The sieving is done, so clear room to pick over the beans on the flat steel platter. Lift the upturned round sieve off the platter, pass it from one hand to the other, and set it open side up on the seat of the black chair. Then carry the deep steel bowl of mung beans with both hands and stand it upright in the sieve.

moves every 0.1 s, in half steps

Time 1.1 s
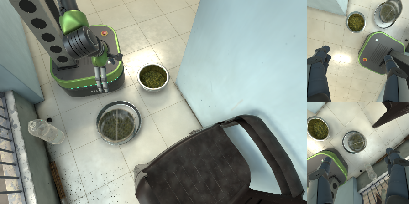C566 R464658356509599488485489402126t500425646i512574647m488574647e426567419 L476639477511599489418502444126t500575645i512426647m488426647e405567525

R499498502 L499500502
R499502502 L499502502
R499508502e500510500 L499508502e500510500
R498520499e500522500 L497518500e500522500
R498530499e500534500 L497532500e500534500
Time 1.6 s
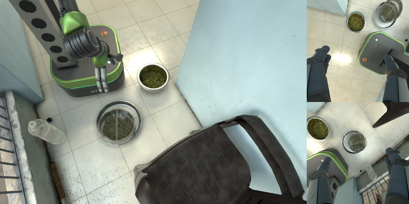C566 R464659356509599488485489402126t500425646i512574647m488574647e426568419 L476640478511599489418502444126t500575645i512426647m488426647e405568525

R498542499e500544500 L497544500e500544500
R499554502e501550498 L500554500e500550500
R499564502e501554496 L500564500e503554500
R499562502e501554498 L499562502e501554498
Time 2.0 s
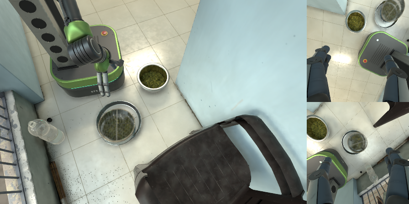C566 R464668356509599488485489402126t500425646i512574647m488574647e426576418 L476649477511599489417502444126t500575645i512426647m488426647e406576524

R499556502e500554500 L497558500e500554500
R499552502e499554502 L499552502e500554500
R499552502e499554502 L497552500e500554500
R499554502e500554500 L499554502e500554500
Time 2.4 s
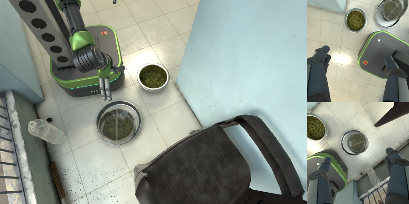C566 R464677356509599488485489402126t500425646i512574647m488574647e426585418 L476658477511599489417502444126t500575645i512426647m488426647e406585524

R497552500e500554500 L499552502e500554500
R498554499e500554500 L499554502e500554500
R498552499e500554500 L499552502e500554500
R500554500e500554500 L497554500e500554500
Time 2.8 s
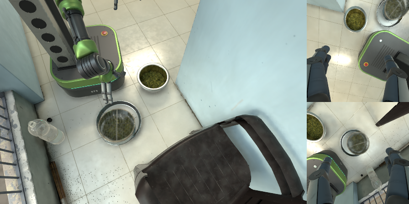C566 R463686356509599488485489402126t500425646i512574647m488574647e426594418 L476667478511599489417502444126t500575645i512426647m488426647e406594524

R499550502e499554502 L498552499e500554500
R499552502e499554502 L498554499e500554500
R499550502e499554502 L499552502e500554500
R499552502e500554500 L499552502e500554500
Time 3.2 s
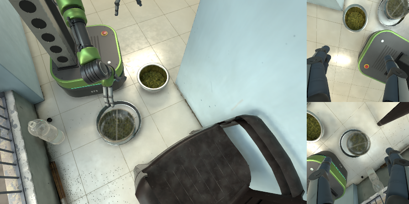C566 R464695356509599488485489402126t500425646i512574647m488574647e426603418 L476676477511599489417502444126t500575645i512426647m488426647e406603524

R499552502e500554500 L499552502e500554500
R499552502e500554500 L499552502e500554500
R498552499e500554500 L499552502e500554500
R498552499e500554500 L499552502e500554500
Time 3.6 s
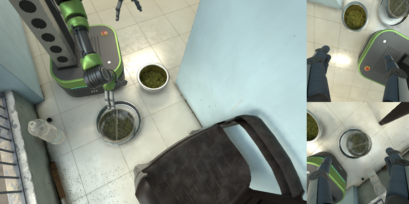C566 R464704356509599488485489402126t500425646i512574647m488574647e426612418 L476685478511599489417502444126t500575645i512426647m488426647e406612524

R498552499e500554500 L498554499e500554500
R499552502e499554502 L498552499e500554500
R499550502e499554502 L498550499e500554500
R499546502e499554504 L499546502e497554500
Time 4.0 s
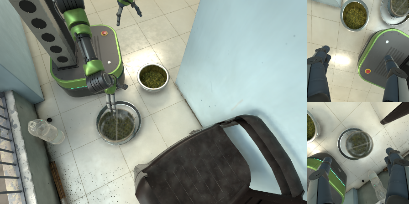C566 R463713356509599488485489402126t500425646i512574647m488574647e426621418 L476694477511599489418502444126t500575645i512426647m488426647e406621524

R500538500e498552506 L499538502e497552500
R500526500e499538504 L499526502e497538500
hold
hold
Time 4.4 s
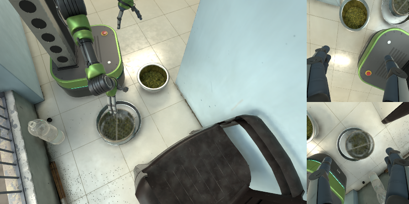C566 R464718356509599488485489402126t500425646i512574647m488574647e426628419 L476699477511599489418502444126t500575645i512426647m488426647e405628525

hold
hold
R496496495497496498500 L497500488498508496500t500491500i500509500m500509500
R494490488495490496500 L495496471496518489500t500493502i500503501m500503501
R493480479492482494500 L492492448492532484500t500486504i500510503m500510503
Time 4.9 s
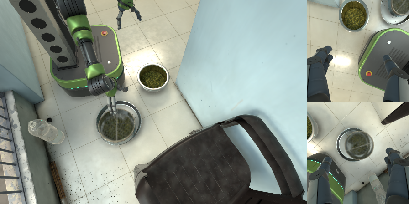C566 R463718355510599487487488402126t500425646i512574647m488574647e426628419 L475699476512598487416504447120t500569646i512432647m488432647e405628525

R492474471491476493500 L490490431490544477500t500497499i500504499m500504499
R491470465487472490500 L489488420487552475500t500500498i500503499m500503499
R489466461487470490500 L487486416487556472500t500503497i500500498m500500498
R491466460486470489500 L486484413487556472500t500499500i500501500m500501500
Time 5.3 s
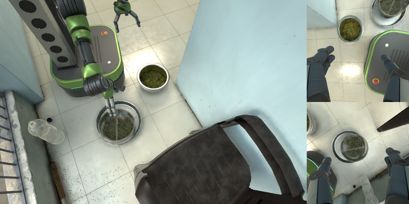C566 R462713350517597483501482402126t500425646i512574647m488574647e426628419 L474697463520595477405513471114t500566646i512435647m488435647e405628524

R489464459487470490500 L488484412487556472500t500484503i500512502m500512502
R491464460487470490500 L488484412487556472500t500498500i500502500m500502500
R490462457487470490500 L489484413487556472500t500492501i500506501m500506501
R490460457487472490500 L489484413487556472500t500507498i500495499m500495499
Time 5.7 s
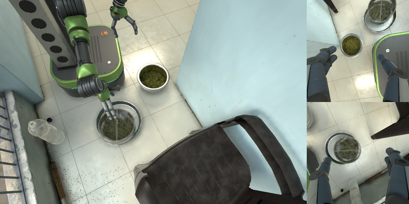C566 R461707342526594479517475405126t500425646i512574647m488574647e426628417 L472695448526589462404528500102t500559647i512441648m488441648e407627522

R489460456487472490500 L489484413485556471500
R488458453487472490500 L489484413485556471500i500496499m500496499
R488458453487472490500 L488484412485556471500
R488458453487472490500 L489484410487556472500
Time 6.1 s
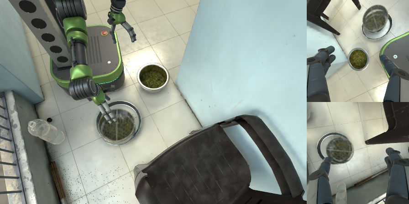C566 R459701335535591478530467411126t500425646i512574647m488574647e427628414 L470692433525581447414544527110t500564646i512437647m488437647e410627518

R488456450487472490500 L490484409488556470500
R487456449486472489500 L489486410488556470500
R488454447487472490500 L488484407488556470500
R486454446486472492500 L488484407487556472500
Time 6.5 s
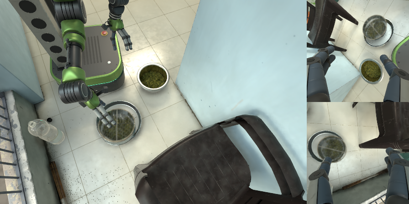C566 R457693326544587478542458419126t500425646i512574647m488574647e427627409 L468689418519573434436560548110t500564646i512437647m488437647e414626511

R486452443486470492500 L487484406487556472500
R484450442486470489500 L490486406488556470500
R484448439486470489500 L489486403488556470500
R485444435486470489500 L491484401488556470500
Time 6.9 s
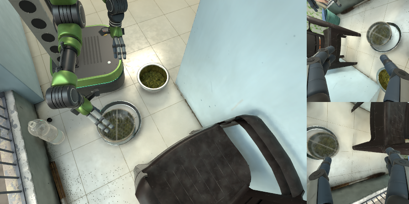C566 R455685317553582479552449431126t500425646i512574647m488574647e427626402 L466687401507565425464572559110t500564646i512437647m488437647e419623502

R484442432486468489500 L489484400487554472500
R484440432486468489500 L489482400487554472500
R484440432486468489500 L490482406488550473500
R486448443489472491500 L491484420490542477500
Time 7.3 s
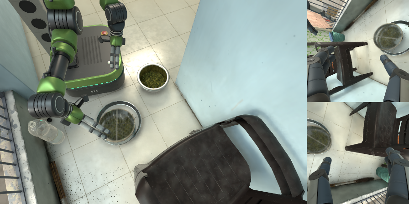C566 R453676306561577484560441446126t500425646i512574647m488574647e427624392 L464684384493559420495580559110t500564646i512437647m488437647e424618490

R489458456491478493500 L493488441492530484500
R494474475 L496492466495518491500
L497494485
R500494497
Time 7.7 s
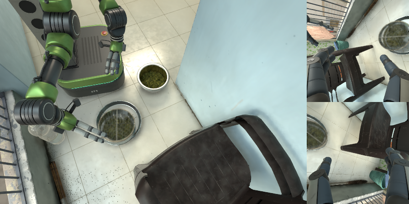C566 R452671300565575487563437454126t500425646i512574647m488574647e426622386 L463683377486557419510582556110t500564646i512437647m488437647e427614484

hold
hold
R499498502
R499500502 L500500503
R499504502e501506498 L500504503e501506498
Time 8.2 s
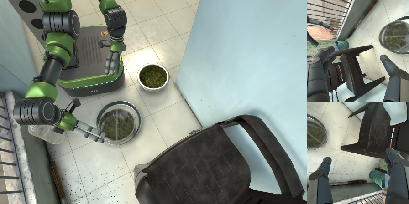C566 R452671300565575487563437454126t500425646i512574647m488574647e426622385 L463683377486557419510582556110t500564646i512437647m488437647e427614484

R499512502e501514498 L499512502e501514498
R499520502e501522498 L499522502e501522498
R499528502e501530498 L500530500e501530498
R499536502e501538498 L500538500e501538498
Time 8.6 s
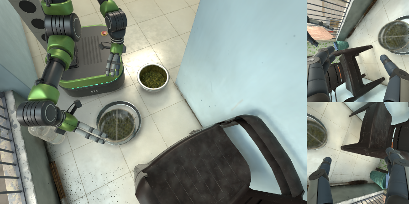C566 R452674300565575487563437454126t500425646i512574647m488574647e426625385 L463687377486557419510582556110t500564646i512437647m488437647e427617484

R499544502e501546498 L500544500e501546498
R499552502e501552498 L499552502e501550498
R500560500e501554498 L499560502e502552497
R500564500e501554498 L499564502e501552496
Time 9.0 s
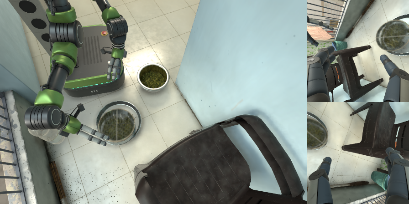C566 R452684300565575487563437454126t500425646i512574647m488574647e426633385 L463696377486557419510582556110t500564646i512437647m488437647e427625483

R500562500e501554498 L500562500e501552496
R499556502e501554498 L500556500e501554498
R499556502e500556500 L500556500e501554498
R499554502e500556500 L499554502e500556500
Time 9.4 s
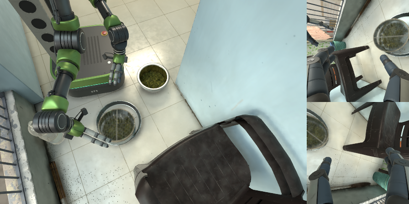C566 R452694300565575486563437454126t500425646i512574647m488574647e426642385 L463706377486557419510582556110t500564646i512437647m488437647e427634483

R499554502e501556498 L499554502e500556500
R499554502e501556498 L499554502e500556500
R499556502e501556498 L499556502e501554498
R499554502e501554498 L499554502e501554498
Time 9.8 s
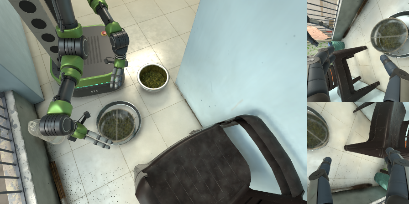C566 R452703300565575487563437454126t500425646i512574647m488574647e426652385 L463716377486557419510582556110t500564646i512437647m488437647e427643483

R500552500e501554498 L500552500e501554498
R500552500e501554498 L500552500e501554498
R500552500e501554498 L500552500e501554498
R499554502e501554498 L500556500e501554498
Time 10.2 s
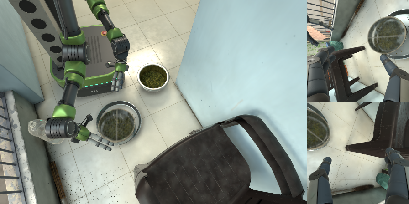C566 R452712300565575487563437454126t500425646i512574647m488574647e426661385 L463724377486557419510582556110t500564646i512437647m488437647e427652483

R499554502e501554498 L499554502e500554500
R499552502e501554498 L499554502e500554500
R499550502e501554498 L499550502e500554500
R500554500e501554498 L500554500e501554498
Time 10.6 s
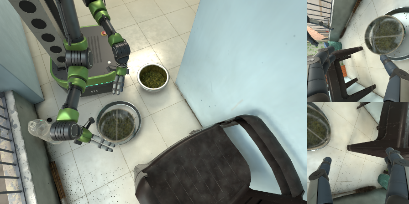C566 R452721300565575487563437454126t500425646i512574647m488574647e426670385 L463733377486557419510582556110t500564646i512437647m488437647e427661483

R500554500e501556498 L500554500e501554498
R500556500e501556498 L500556500e501554498
R500552500e501556498 L500554500e500556500
R499554502e500556500 L499554502e500556500
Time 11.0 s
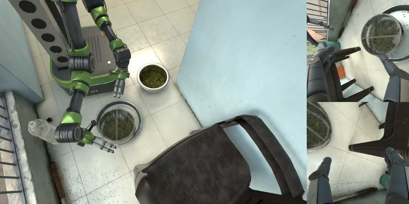C566 R452730300565575487563437454126t500425646i512574647m488574647e426679385 L463743377486557419510582556110t500564646i512437647m488437647e427670483

R499552502e500556500 L499552502e500556500
R499554502e500554500 L499554502e500554500
R500554500e501554498 L500554500e501554498
R500554500e501554498 L500556500e501554498
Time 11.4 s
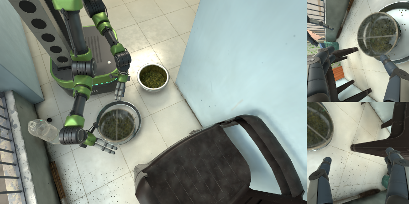C566 R452740300565575487563437454126t500425646i512574647m488574647e426688385 L463752377486557419510582556110t500564646i512437647m488437647e427680483

R500554500e501556498 L500554500e501554498
R499552502e500556500 L500554500e500556500
R499554502e500556500 L499554502e500556500
R499554502e500556500 L499554502e500556500
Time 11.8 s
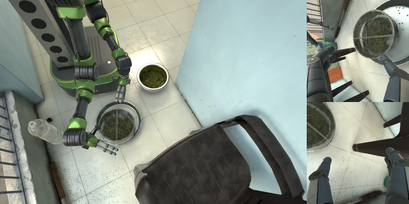C566 R452749300565575487563437454126t500425646i512574647m488574647e426698385 L463761377486557419510582556110t500564646i512437647m488437647e427689483

R500554500e501554498 L499554502e500554500
R500554500e501554498 L500554500e501554498
R500552500e501554498 L500554500e501554498
R500552500e500554500 L500552500e500554500
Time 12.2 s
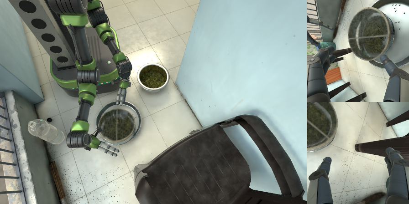C566 R452758300565575487563437454126t500425646i512574647m488574647e426707385 L463770377486557419510582556110t500564646i512437647m488437647e427698483

R500552500e500554500 L500552500e500554500
R500548500e500554500 L500548500e499556502
R499542502e501556498 L500544500e498558503
R499534502e500546500 L500534500e498550503
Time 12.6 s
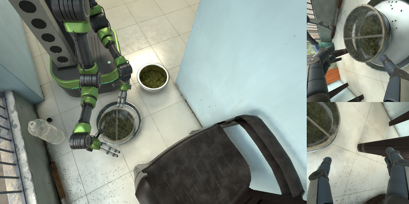C566 R452766300565575487563437454126t500425646i512574647m488574647e426716385 L463779377486557419510582556110t500564646i512437647m488437647e427707483

R499526502e500534500 L499526502e499536502
R500518500e501520498 L500516500e500520500
hold
hold
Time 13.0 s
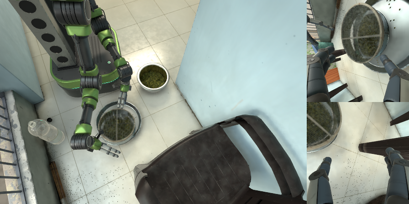C566 R452769300565575487563437454126t500425646i512574647m488574647e426721385 L463781377486557419510582556110t500564646i512437647m488437647e427712483

hold
hold
R502516504 L496514495
R505534506 L495528486498498499500
R506550512503502500500 L495542481
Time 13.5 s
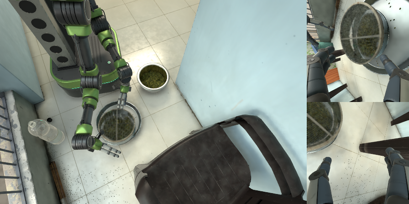C566 R452772300565575487563437454126t500425646i512574647m488574647e426721386 L463784375486557419510582556110t500564646i512437647m488437647e427712482

R508556516 L496546476498496499500
R510556520 L494546475
R510554526501502498500 L492542471498496499500
R509540530 L491532473
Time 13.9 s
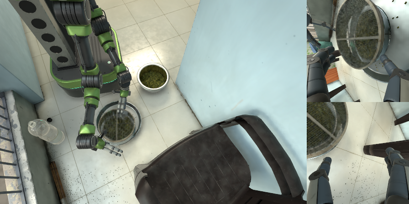C566 R454782304565575487562438453126t500425646i512574647m488574647e427722388 L462792371488556418509583555110t500564646i512437647m488437647e430706475

R509524530 L493520477
R506510522 L495510486500500500500
L498500493
R501502506 L498486496
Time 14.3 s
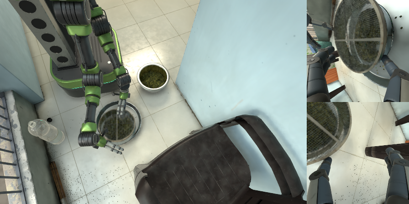C566 R455783306565575486562437453126t500426646i512574647m488574647e427723392 L461794369488556418509583556112t500567645i512437647m488437647e433699467

R500502503503502500500 L500470497497502500500t500497501
R500500503503506500500 L504456501497506500500t500496501
R499500507t500498499 L509448507496508499500t500494501
R500502523503508500500 L517446521494510501500
